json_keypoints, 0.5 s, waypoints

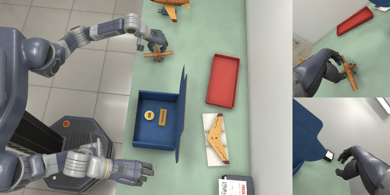R 514 -153 303, 47 0 -88, 88 -1 47, 24, tips 15 27 124, 24 67 126, 6 66 125, -10 40 66, -21 39 60. L 513 455 88, 1 0 -100, -98 -20 -1, 28, tips 15 -25 125, 24 -68 125, 6 -68 126, -10 -40 66, -21 -39 59. Base. Camera 532 -238 1224, -4 36 -93, 99 10 0
{"right": {"points": [457.4, -152.8, 408.7, 494.7, -152.7, 292.6, 533.6, -153.0, 313.5], "thumb": [15.0, 27.2, 124.5], "index": [23.8, 66.7, 125.5], "middle": [6.0, 65.9, 125.4], "ring": [-10.0, 40.0, 65.8], "little": [-20.9, 39.3, 59.6]}, "left": {"points": [511.5, 455.5, 207.7, 489.6, 450.5, 87.4, 537.0, 460.3, 88.1], "thumb": [14.9, -24.8, 124.6], "index": [23.9, -68.3, 125.4], "middle": [6.3, -68.2, 125.5], "ring": [-9.9, -40.2, 66.2], "little": [-20.9, -38.7, 59.4]}, "base": [0.0, 0.0, 0.000]}

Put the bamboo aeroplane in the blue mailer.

{"right": {"points": [457.6, -152.8, 408.9, 495.0, -152.7, 292.8, 533.5, -153.0, 313.4], "thumb": [15.1, 27.1, 124.5], "index": [23.8, 66.5, 125.1], "middle": [6.0, 65.3, 125.0], "ring": [-10.1, 40.1, 65.4], "little": [-21.1, 38.8, 60.1]}, "left": {"points": [514.1, 490.9, 199.0, 490.8, 485.1, 79.0, 537.6, 496.0, 79.0], "index": [23.2, -68.4, 125.6], "middle": [6.3, -67.8, 125.6], "ring": [-9.9, -40.1, 66.7], "little": [-20.6, -38.6, 59.3]}}
